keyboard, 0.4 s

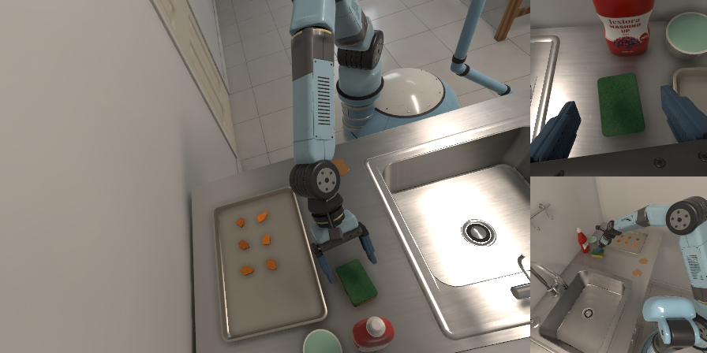R 27 698 205, 23 76 -61, -94 0 -35, 94. Camera 1703, -20 81 56, 97 24 0

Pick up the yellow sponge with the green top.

> d10 f54 s16 x40
